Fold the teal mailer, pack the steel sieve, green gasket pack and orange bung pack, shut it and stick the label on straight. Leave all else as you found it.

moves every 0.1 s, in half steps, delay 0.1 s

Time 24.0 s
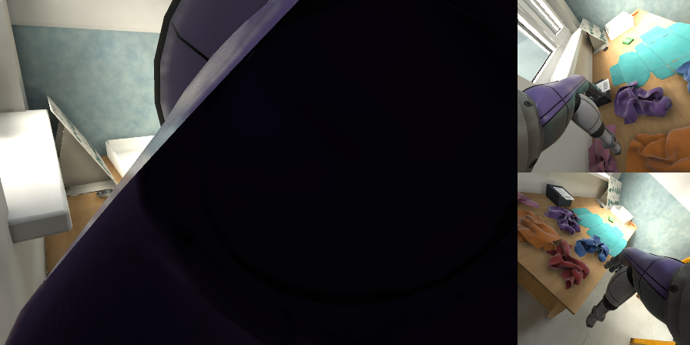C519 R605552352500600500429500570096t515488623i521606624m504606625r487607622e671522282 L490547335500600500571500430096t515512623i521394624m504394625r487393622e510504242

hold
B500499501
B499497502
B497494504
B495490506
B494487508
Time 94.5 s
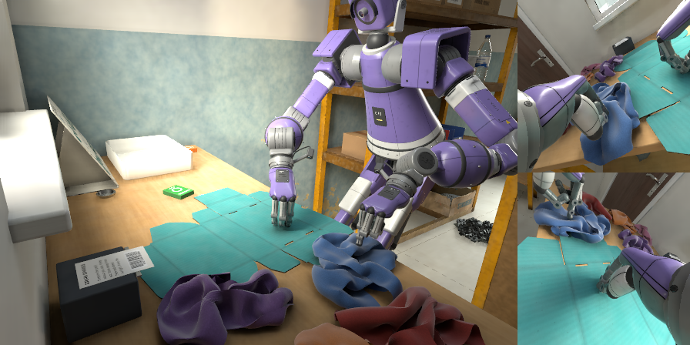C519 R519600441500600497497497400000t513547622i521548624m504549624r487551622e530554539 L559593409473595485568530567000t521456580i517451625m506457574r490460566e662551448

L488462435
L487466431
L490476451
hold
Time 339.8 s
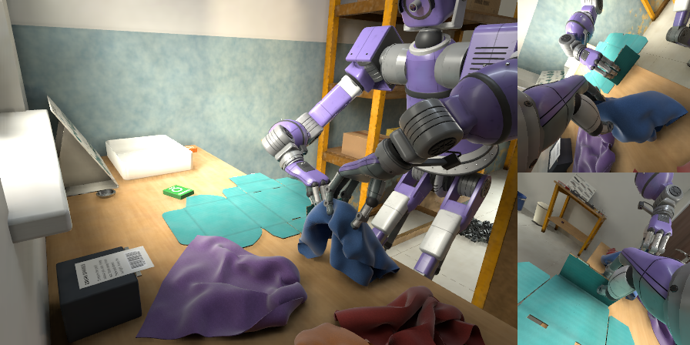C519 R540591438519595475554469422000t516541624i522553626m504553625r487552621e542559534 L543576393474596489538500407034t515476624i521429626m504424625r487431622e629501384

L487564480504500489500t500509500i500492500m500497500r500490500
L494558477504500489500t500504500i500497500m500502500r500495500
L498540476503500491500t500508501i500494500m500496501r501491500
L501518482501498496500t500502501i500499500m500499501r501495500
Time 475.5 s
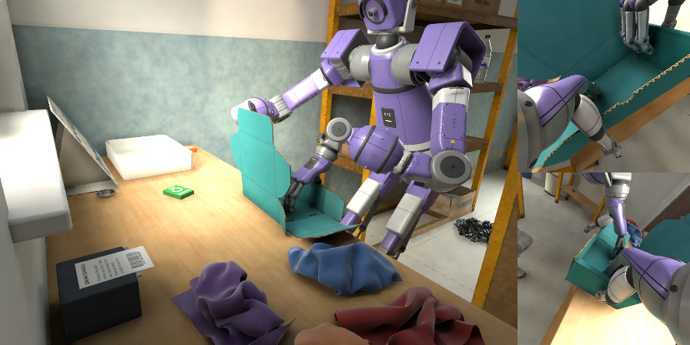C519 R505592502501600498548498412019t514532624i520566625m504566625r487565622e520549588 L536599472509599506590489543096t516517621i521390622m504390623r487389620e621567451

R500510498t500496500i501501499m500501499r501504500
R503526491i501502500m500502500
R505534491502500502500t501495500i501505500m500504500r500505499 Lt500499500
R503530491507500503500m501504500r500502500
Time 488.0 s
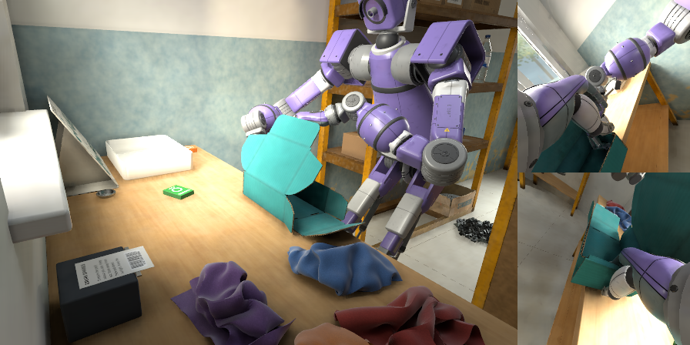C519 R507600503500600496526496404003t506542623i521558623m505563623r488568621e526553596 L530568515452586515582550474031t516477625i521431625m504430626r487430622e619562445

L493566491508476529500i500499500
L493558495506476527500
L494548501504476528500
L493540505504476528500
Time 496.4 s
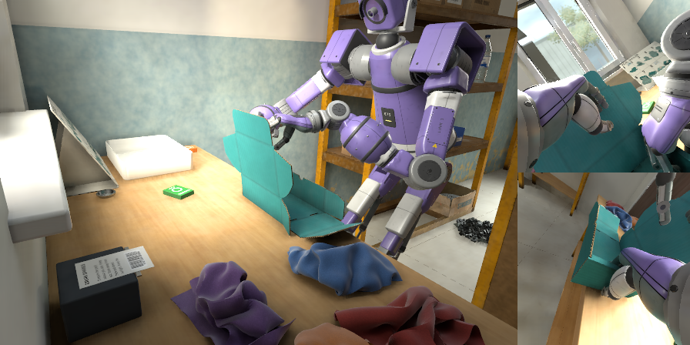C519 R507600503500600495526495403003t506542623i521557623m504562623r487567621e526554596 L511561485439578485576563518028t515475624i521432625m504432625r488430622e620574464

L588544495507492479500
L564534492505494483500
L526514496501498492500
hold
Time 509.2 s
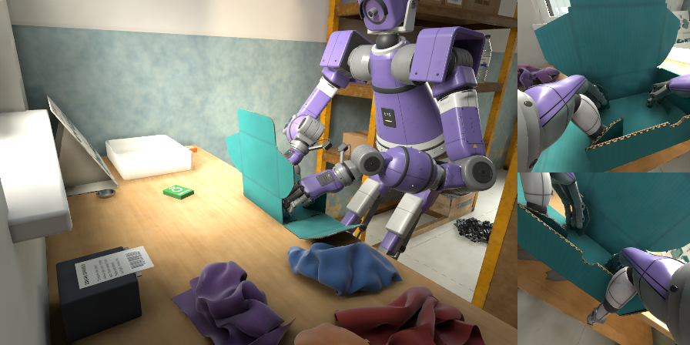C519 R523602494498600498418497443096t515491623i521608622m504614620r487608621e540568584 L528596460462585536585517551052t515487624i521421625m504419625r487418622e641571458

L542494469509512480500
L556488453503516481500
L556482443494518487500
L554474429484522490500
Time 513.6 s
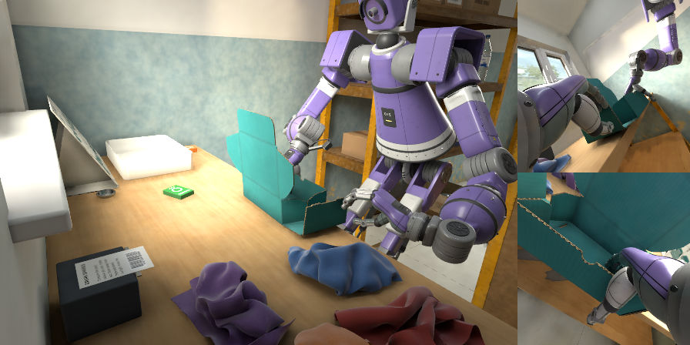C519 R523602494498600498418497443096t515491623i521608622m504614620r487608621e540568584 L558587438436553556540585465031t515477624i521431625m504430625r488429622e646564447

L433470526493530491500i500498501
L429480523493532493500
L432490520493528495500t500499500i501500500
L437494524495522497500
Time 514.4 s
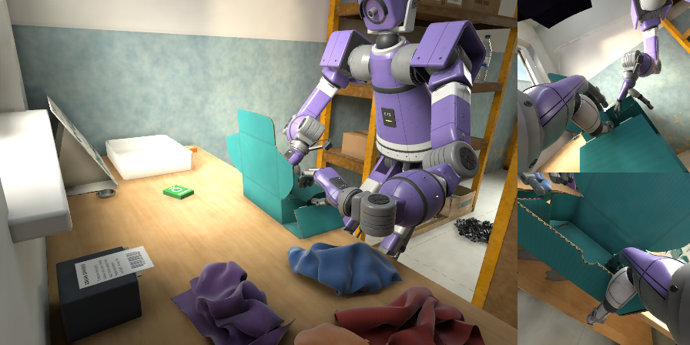C519 R523602494498600498418497443096t515491623i521609622m504614620r487608621e540568584 L534582451460560569530580448030t515476624i522430626m504430625r488429622e616559443

L488506514493502495500
L493504507489502494500
L495504507485502492500e510492488
R501518504 L495504507478500489500t500501499
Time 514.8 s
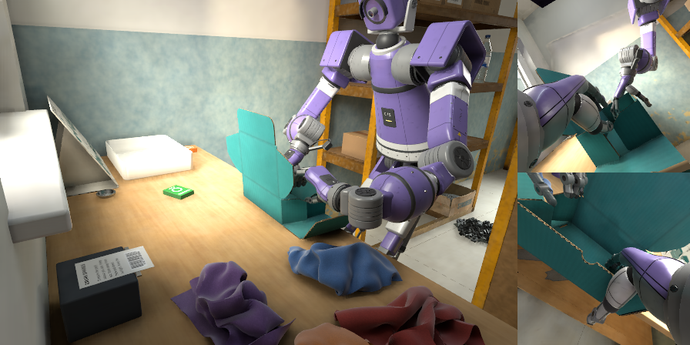C519 R523602494498600498418497443096t515491623i521609622m504614620r487608621e540568584 L533583454464567565533574442030t514475625i521430626m504430625r488429622e616559442

L495502505474498486500t501501499
L495500505471498482500
L496500503471498482500
L498500500480498489500
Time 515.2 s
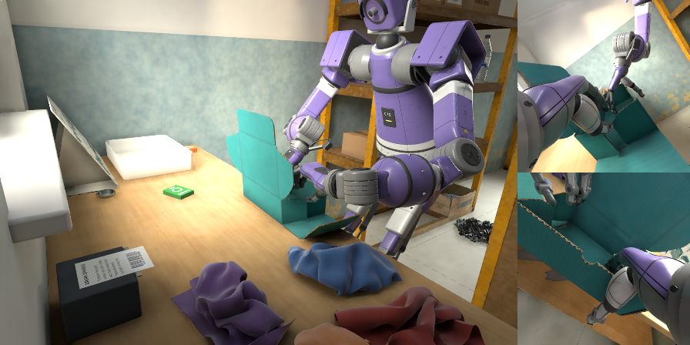C519 R523602494498600498418497443096t515491623i521609622m504614620r487608621e540568584 L532584454473583548542556428031t515476624i521430626m504430625r488429622e619556439

hold
hold
hold
L527478476503490504500
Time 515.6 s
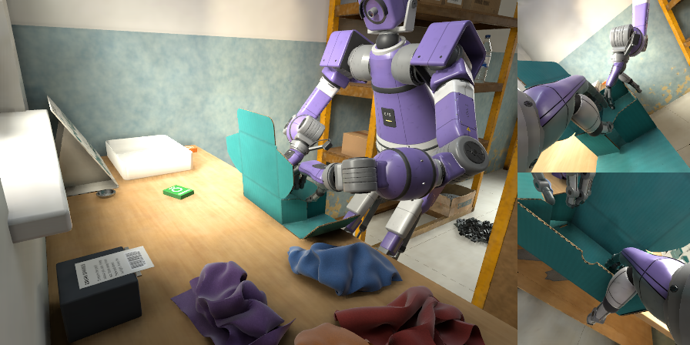C519 R523602494498600498418497443096t515491623i521609622m504614620r487608621e540568584 L532584454474585546543553427031t515476624i521430626m504430625r488429622e620556438

L556456455507478505500
L581466449509472505500
L592492456509472505500
L602508466509474507500e629488513
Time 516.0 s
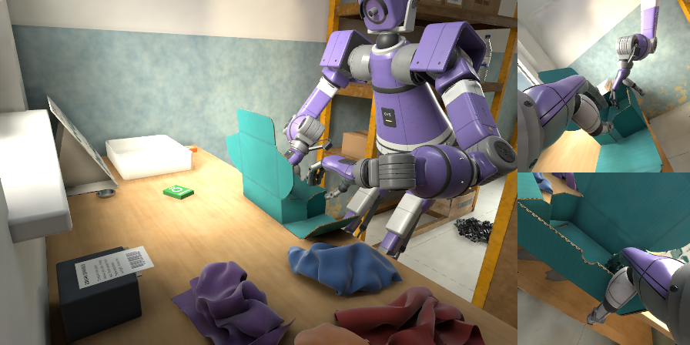C519 R523602494498600498418497443096t515491623i521609622m504614620r487608621e540568584 L548578445462582544553558438031t515476624i521430626m504430625r488429622e642555437

L607514473509476509500e629484525
L602522478510476511500
L592536482512476512500
R501518504505500493500 L578564484514478514500
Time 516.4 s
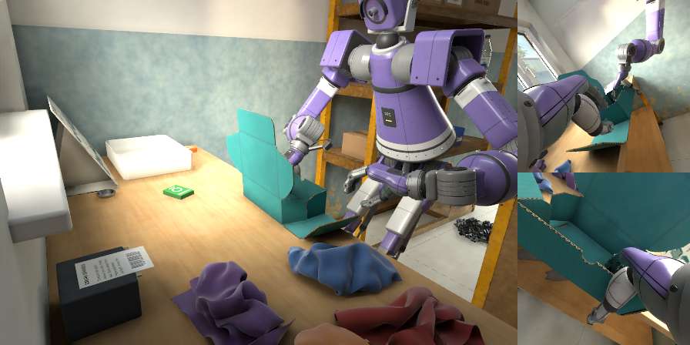C519 R523602494498600498418497443096t515491623i521609622m504614620r487608621e540568584 L569582440448575541559566453031t515476624i521430626m504430625r488429622e666553445

R503520504503500495500 L563590486515482518500
R503522504502500500500 L530600487518488524500
R503524504501500504500 L500592490520494527500
R505526505497500507500i500496502 L476568488518500526500
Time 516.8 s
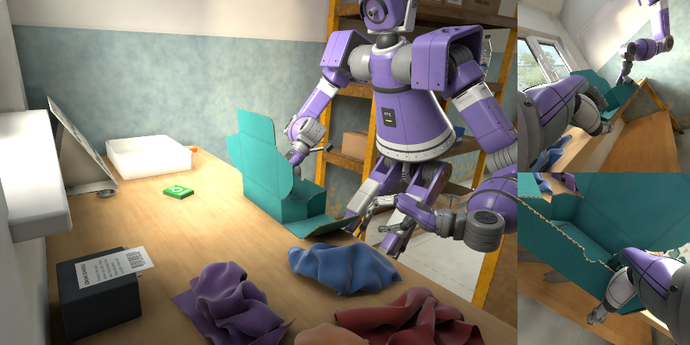C519 R523603494493600495418491443096t515491623i521609622m504614620r487608621e542569585 L577600437433560544550580468031t515476624i521430626m504430625r488429622e662564456

R505526505495500509500t500502500r500503499 L461542486513502520500
R503524506499500506500t500503501i500495502m500497502 L449520482508502511500
R500500500500500500500t500492498i500499500m500495503r500502499 L500500500500500500500
Ri500499500m500494504r500501499
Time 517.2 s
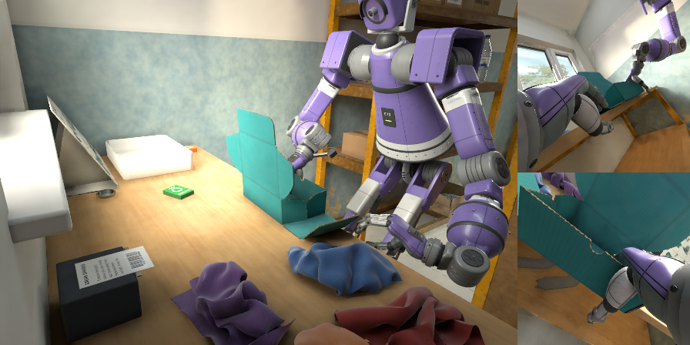C519 R523604494485598491419482444096t515491623i521609622m504613621r487611620e544570588 L571605435428550548542587473031t515476624i521430626m504430625r488429622e649568454

Rm500495503
R500502500503500495500i500501500
hold
Rm500496501
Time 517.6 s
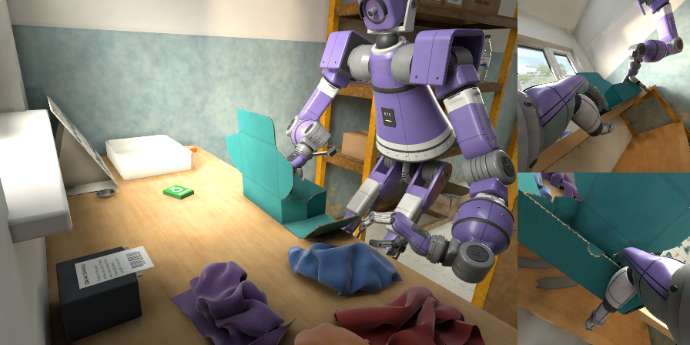C519 R523603494486599491419484444096t515484621i521610622m504612623r487611619e544570588 L573605436428551547543586472031t515476624i521430626m504430625r488429622e652568455

R502512502 L481502493
R503522504504500497500m500496501 L453506485503500504500
R503526506m501495502 L453506487
L477504493502500502500
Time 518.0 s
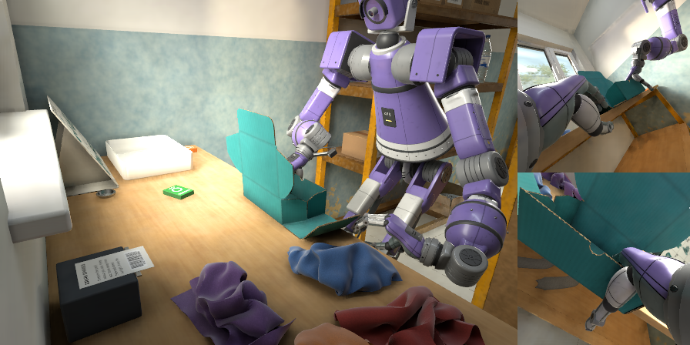C519 R523604494485598491419482444096t515483621i521610622m504613622r487611619e544570588 L566605434427549548541587473031t515476624i521430626m504430625r488429622e644568453

Rm501493503
Rm500492503
Rm500491504 L500500500
Ri500498501m500490504 L496480501500502500500
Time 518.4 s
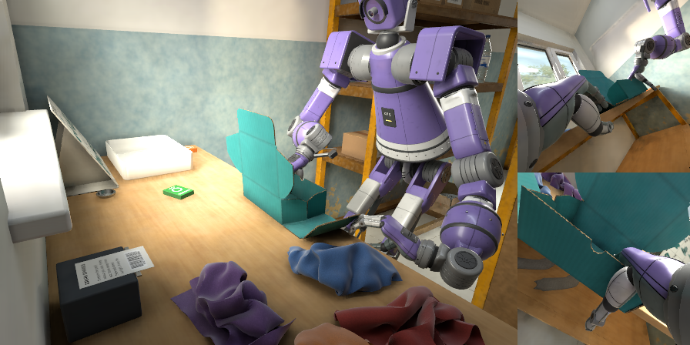C519 R523604494484598490419481444096t515483621i521611622m504614622r487611619e545570588 L566605433427549548541587473031t515476624i521430626m504430625r488429622e643568453

L490452502500508500500
Rm500489504 L483438505500510500500
Ri500498500m501488504 L477436508500512498500e514488486
Ri500498500 L466444517497512494500e507486481
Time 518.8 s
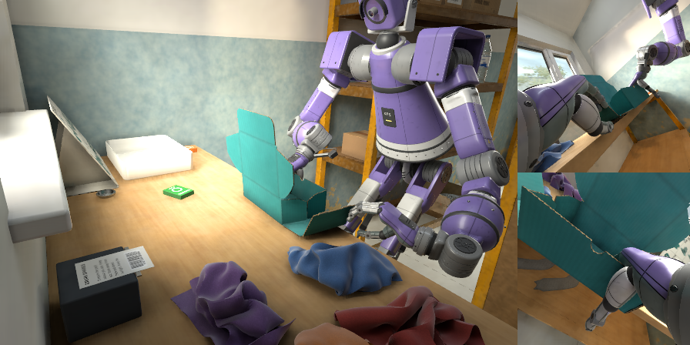C519 R523604494483598490419481444096t515483621i521610622m504613623r487611619e545570588 L563593435431550552540587470030t515476624i521431625m504430625r488429622e647566451

Ri500498500m501487504 L457450523493514493500
L447458526493518491500
Rm500487503 L439464525493524491500
Rm500486503 L435474524493528493500i501499500
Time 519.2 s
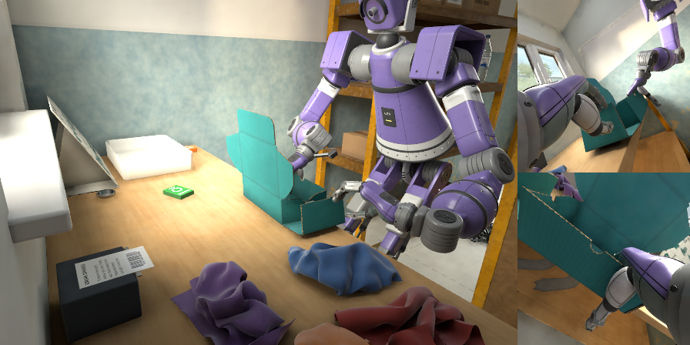C519 R523604494483598490419481444096t515484621i521609622m504613623r487611619e545570588 L553584440442557558540582460031t515476624i521431625m504430625r488429622e641564446

L439484522493528495500
Rm500485504 L441490521495526497500
L444496521498524498500
L460498514498516498500i499500500
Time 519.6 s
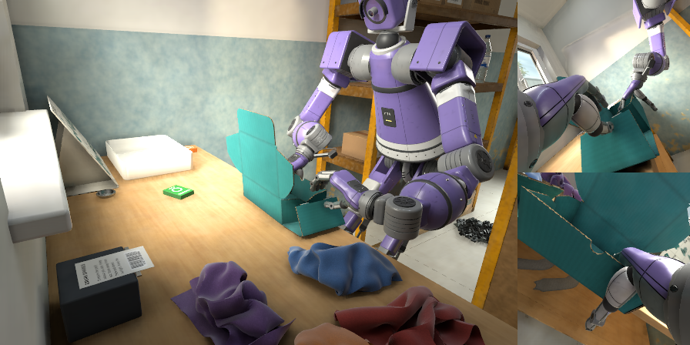C519 R523604494483598490419481444096t515484621i521609622m504612623r487611619e545570588 L541582445456560567533580450031t515477624i522430625m504430625r488429622e623560442

Ri499500501m501484504 Lt499499501
hold
Rm501484504 L500502500500500500500
Rm501483504
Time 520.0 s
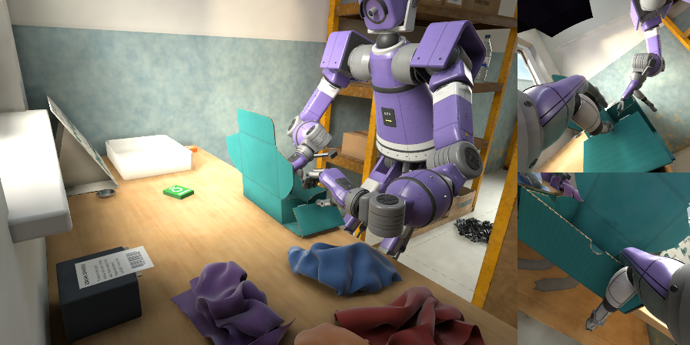C519 R523604494483598490419480444096t515484621i520609623m504612623r487611619e545570588 L539581446458561567532579448031t515476625i521430625m504430625r488429622e620559442

Ri500500499 L510492498508492497500
Ri500501499 L527478494515478490500
Rm500483503 L543476491520472487500t500500499
Rm500482503 L545486491521470489500
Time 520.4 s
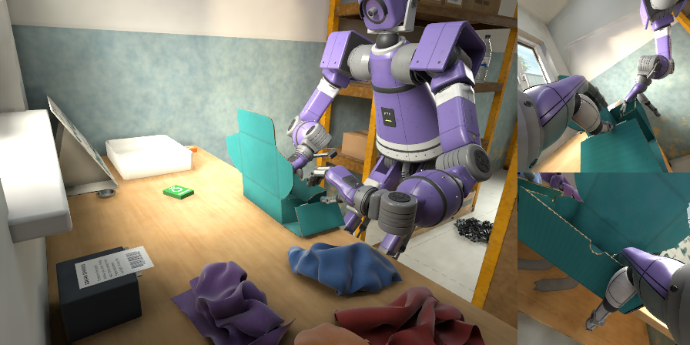C519 R523604494483598490419480444096t515484621i521609622m504612623r487611619e545570588 L544578445453558567543581460030t514475625i521430625m504430625r488429622e631562443

L549498490521468491500e596512522
L555506490519468493500t501501500
R505522505 L557512487518466497500
Rm501482503 L557518487518464497500
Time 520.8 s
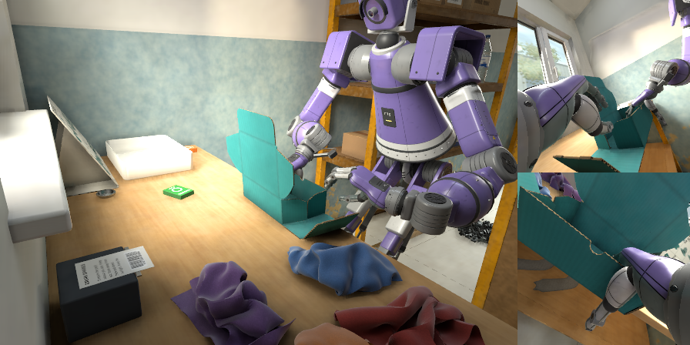C519 R523604494483598490419480444096t515484621i521610622m504611623r487611619e545570588 L555578443440552562554582483031t515476624i521430625m504430625r488429622e651564450

L551522488520466499500
L543524487518466501500
Rm501481503 L532528487518466501500
L521530489518468501500
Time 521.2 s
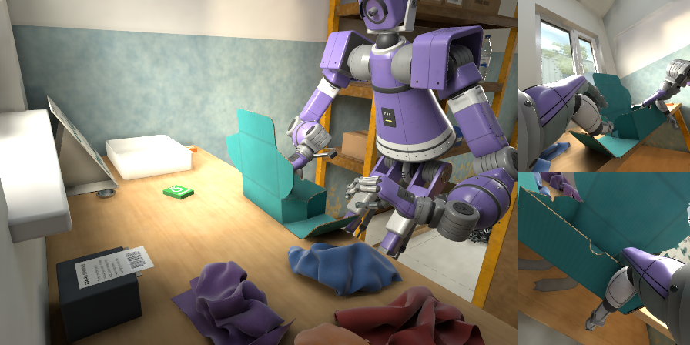C519 R523604494483598490419480444096t515484621i521610622m504611623r487611619e545570588 L564583440426544551555583509031t515476624i521430625m504430625r488429622e663567463

L515538490519466503500
Rm500481504 L513546490519466503500
L509548491517466504500
Rm500480504 L503548491517466504500
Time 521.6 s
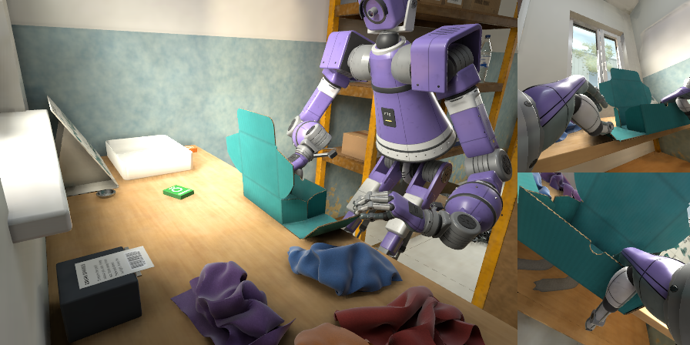C519 R523604494483598490419480444096t515484621i521610622m504611623r487611619e545570588 L567591437414536536548581533031t515476624i521430625m504430625r488429622e664572477

L495548493517468504500
L485544494517470504500
L472534500515474504500
L462522506509480503500r500501499
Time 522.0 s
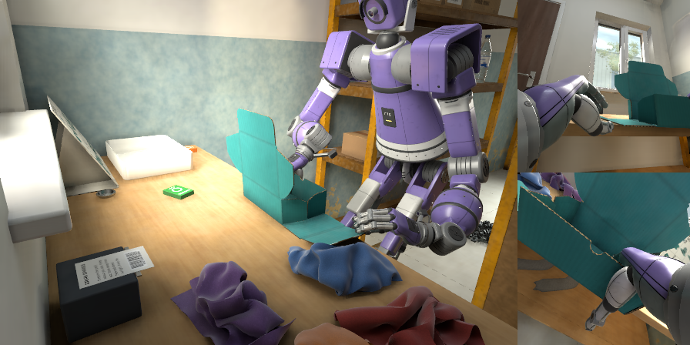C519 R523604494483598490419480444096t515484621i521610622m504611623r487611619e545570588 L564600435406529520535578552031t515476624i521430625m504430625r488429622e657577489

Rm501479503 L461514520504488501500
L465506534
L473500534
L482500527
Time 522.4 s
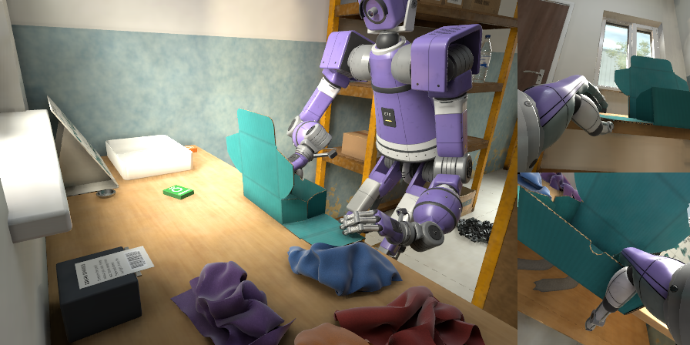C519 R523604494483598490419480444096t515484621i521610622m504611623r487611619e545570588 L556601441405528515532577555031t515476624i521430625m504430625r488430621e652578495

L490494514
L495484505
Rm500479503 L496474501r500501501
L494468499500504500500e518496487
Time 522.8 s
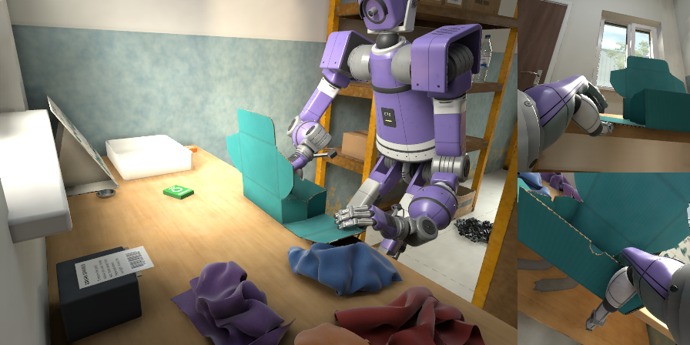C519 R523604494483598490419480444096t515484621i521610622m504611623r487611619e545570588 L555598443405529515532577555034t513479624i521430625m504430625r488430621e653578497

Rm500478504 L481466495493514497500t502497500
L469468493487526496500t503497500
L471478494489522496500t503492499i500502500m500501500r500502499
L486492500t504489498i500504499e493500479
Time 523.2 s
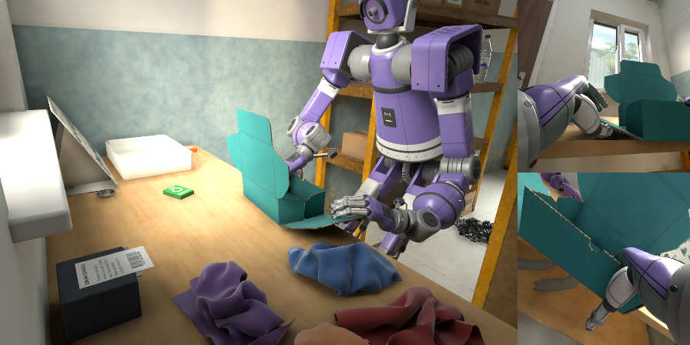C519 R522604494483598490419480444096t515484621i521610622m503611623r487611619e545570588 L551592442409533526541579545036t511481625i521430625m504430625r488430622e655577486

Rm502477503 L494498503500504500500e492502501
Lm500501500r500501500e494502503
Rm502476503 Lt505492499r500501500
hold
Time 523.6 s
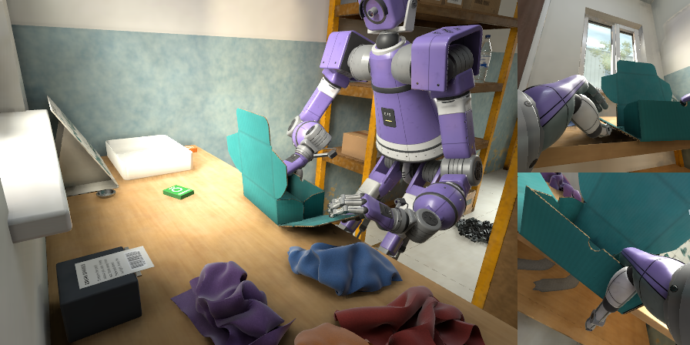C519 R522604494483598490419480444096t515484621i521610622m504612623r487611619e545570588 L551592442410533527542580543031t511479624i521434624m504431625r488429622e654577486

L504508499502496500500
Rm501475503 L516520498502494502500r500501500
L527520502502496500500
L535508507501500496500t503495500i500499501
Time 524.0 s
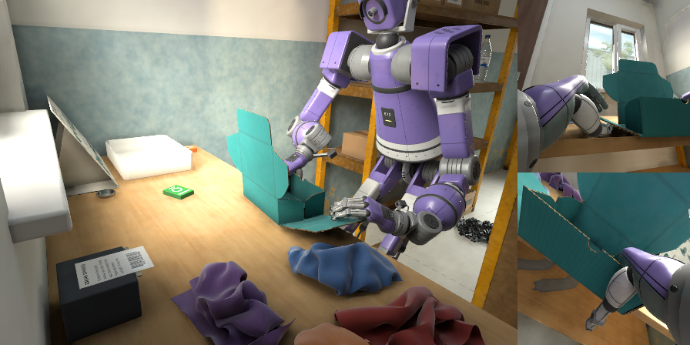C519 R522604494483598490419480444096t515484621i521610622m504610623r487611619e545570588 L553595442409533525541580545029t513477624i521434624m504432625r488429622e654577488

L532498509501502492500t502497500m500499500
L518488509500504486500i500498500
L505472509498504476500t502498500
Rm501481503 L499456508497504468500t502499500i500498500m500499500e579454433
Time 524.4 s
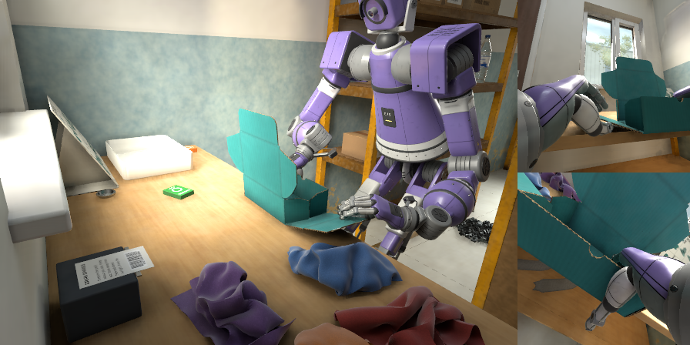C519 R522603494483598490419480444096t515484621i521610622m504607623r487611619e545570588 L558593445414543527551575543031t513478624i521432625m504431625r488429622e664574487

L493452509499504464500t502500500i500497501m500498500r500499500e581434395
Rm501483503 L489460510500506464500
L481474509503504467500t504498500i500497500m500497500r500497500
Rm500484503 L475486508504504473500t501500500m500498500
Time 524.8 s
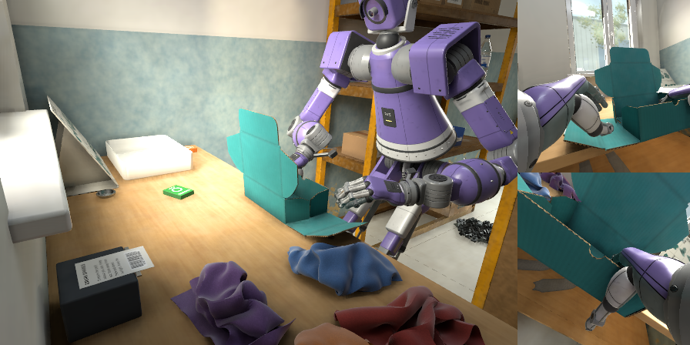C519 R523603494483598490419480444096t515484621i521610622m504607623r487611619e545570588 L556585447429563530570559541034t515478625i521429626m504429625r488428622e677556459

R505524505508498489500 L476488504503504477500t500501500i500498500
Rm500485504 L476490502503504479500t500502500i500498500m500499500r500499500
Rm501485504 L479494493503502479500m500499500
Rm501486504 L480498489501502480500
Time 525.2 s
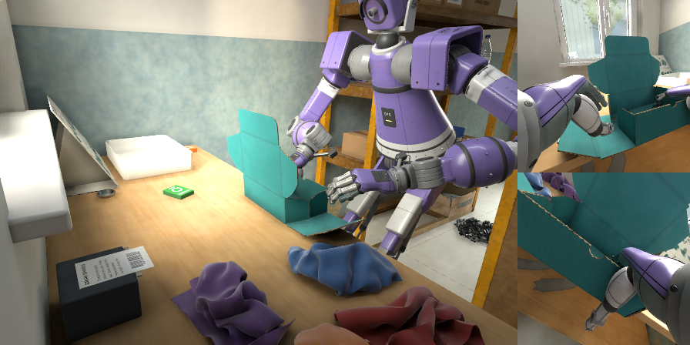C519 R523603494483598490420480444096t515484621i521610622m504607624r487611619e544570588 L552583448440573533579546541038t515480625i521427625m504427625r488426622e668533431

L482500491501502480500t500502500i500498500m500498500r500498500
Rm501487503 L483500495502502484500
Rm501487503 L483500496502500488500t500501500
Rm501488503 L485500496502500490500
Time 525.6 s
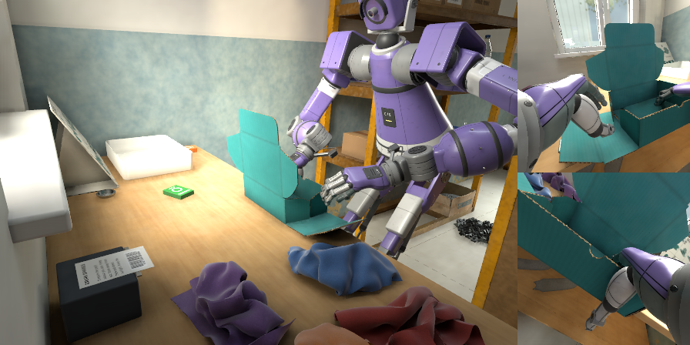C519 R523603494483598490420480444096t515484621i521610622m504608624r487611619e545570588 L549584446449579535584536541041t515481625i521425625m504425625r488424622e660525424

L482500501505502491500
Rm501489503 L479500505505504491500
L480500499504504489500
Rm501490503 L488498488500500490500
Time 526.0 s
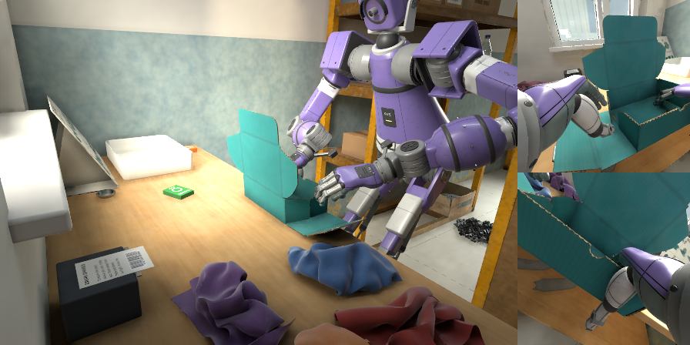C519 R523603494483598490420480444096t515484621i521610622m504608624r487611619e545570589 L545583447455581538587529541041t515481625i521425625m504425625r488424622e652519420

hold
L499502496
Rm501491502 L500502498500500498500
hold
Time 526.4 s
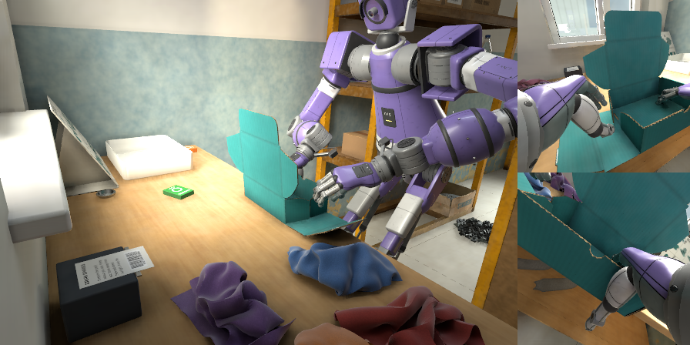C519 R523603494483598490420480444096t515484621i521610622m504608624r487611619e545570589 L545583445457582537587526541041t515481625i521425625m504425625r488424622e650515419

Rm501491502
Rm501492503 L498502500
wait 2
L496502501
Rm501492503
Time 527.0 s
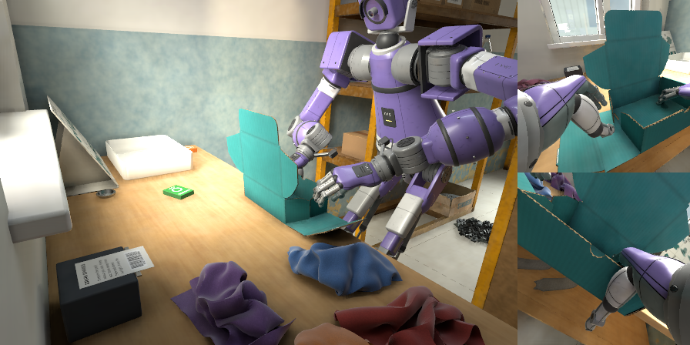C519 R523604495483598490420481444096t515484621i521610622m504609623r487611619e545570589 L545583445458582537587526541041t515481625i521425625m504425625r488424622e649515419

hold
Rm501493503
hold
Lt500498500i500501500m500501500r500502500
L491504493492510499500m500501500r500504500
L480508487482520499500t500492499i500504500m500502500r500506500
L475508484476526500500t500497500m500503500r500503500e458476490
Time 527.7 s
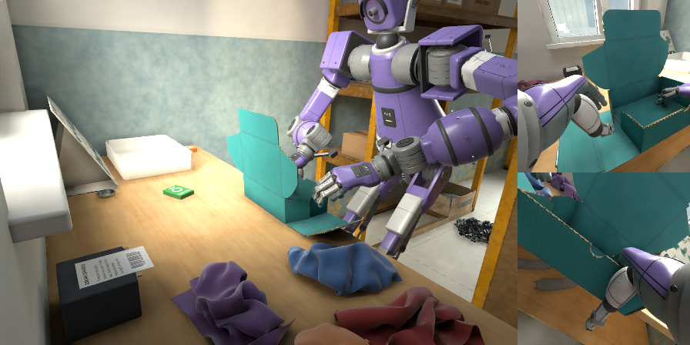C519 R523604495483598490420481444096t515484621i521610622m504610623r487611619e545570589 L544584445460584536589528535039t515480625i521426625m504426625r488427622e646514418

Rm501493504 L475510484475530498500t500496500i500505500m500506500r500505500e456474491
L478510485475530498500t500497500i500505500r500506500e459482494
Rm500494504 L480512489476528500500t500495500i500506500m500505500e467490497
L482512491478528499500i500505500m500505500r500506500
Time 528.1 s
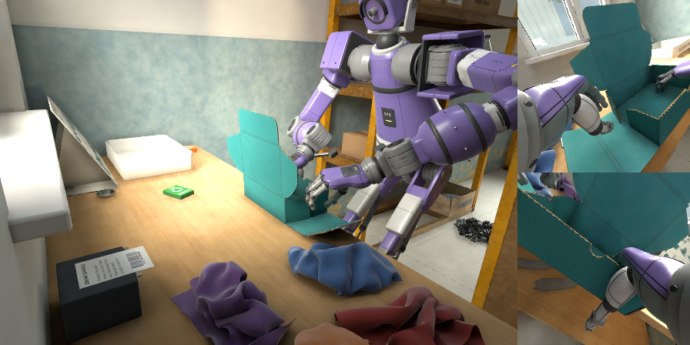C519 R523604495483598490420480444096t515484621i521610622m504609624r487611619e545570589 L540586441467590528594531510027t515474624i521432625m504431625r488434622e638510416

Rm501494503 L485514492478530499500t500496500i500506500m500506500r500506500
Rm501494502 L487512496480530501500t500491500i500505500m500507500r500506500
L490514498480530501500t500496500i500505500r500505500e490518502
L492514501480530501500t500496500i500505500m500505500
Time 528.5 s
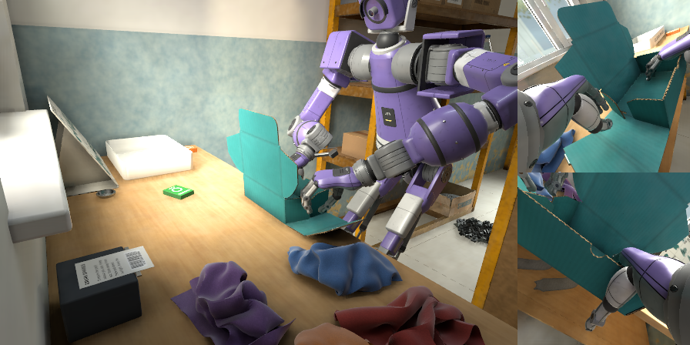C519 R523604495483598490420480444096t515484621i521610622m504610624r487611619e545570589 L537588440472594519594531484013t515467624i521439625m504439625r488441622e634512416

L494514503480532501500t500497499i500503499m500501500
L495514505482532501500t501490497i500506498m500503499
L497516505484534500500t500498500i500501500m500502500
L497516509484534502500t500498500i500502500m500502500
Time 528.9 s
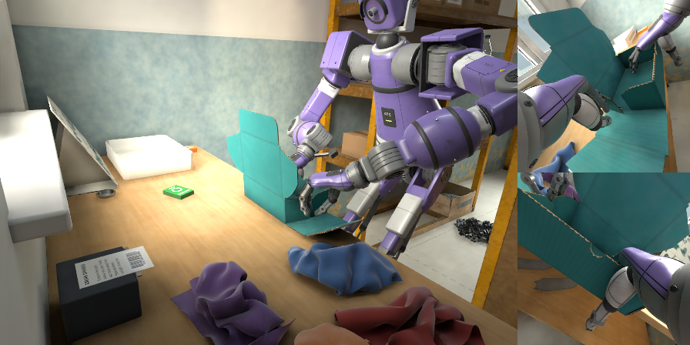C519 R523604495483598490420480444096t515483621i521610622m504610623r487611619e545570589 L537591441475596512586528458002t516460623i521444624m504442625r488443622e631516417

Rm501494503 L498514510482532503500t500493498i500504499m500503499
L495512521481532505500t500502500i500499500m500500501
L492510538481532507500t499503501m500499500
L489510550481530509500e474498502
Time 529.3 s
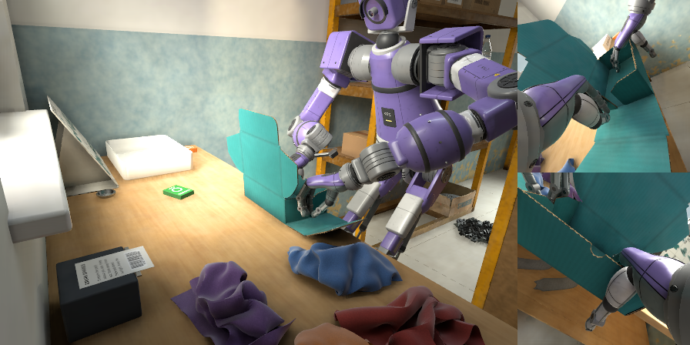C519 R523604495483598490420480444096t515484621i521610622m504610623r487611619e545570589 L536594444474596505572523435000t515460623i521445624m504444625r488443622e628518418

Rm502495502 L482506551482528513500m500499500e468496503
L477506546486522512500
L474506540488518512500
L468504529491514509500
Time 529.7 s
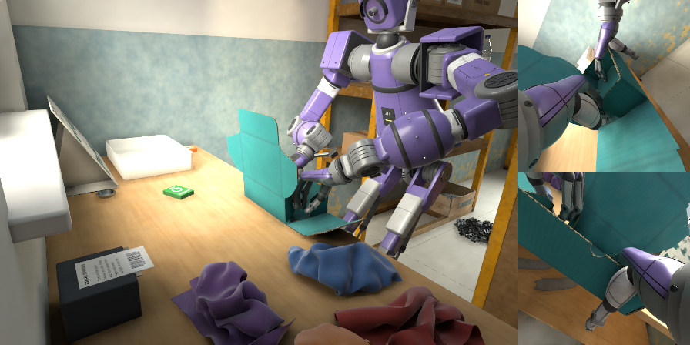C519 R523604495483598490420481444096t515484621i521610622m504610623r487611619e545570589 L532595455466594499556519420005t515463624i521443625m504443625r488443622e621518418

Rm501495503 L459504520495510507500
L461504512499506504500r499499500
L477504506500502502500
L494498499
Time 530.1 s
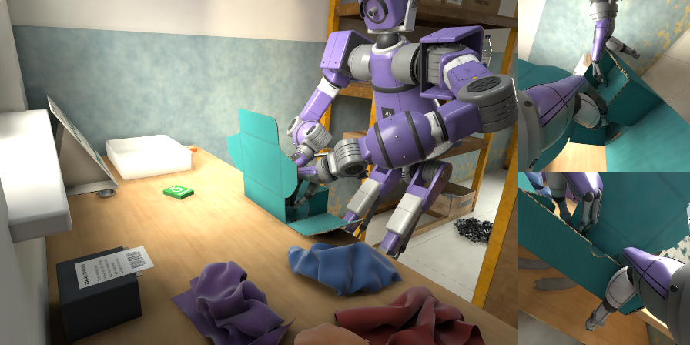C519 R523604495483598490420481444096t515483621i521610622m504610623r487611619e545570589 L525595459462592498550519416005t515463624i521443625m504443625r488444622e616521420

L510490497500498500500r500498500
L524478488503494495500
L535464478507492493500e538462484
Rm501494504 L541454465515488492500
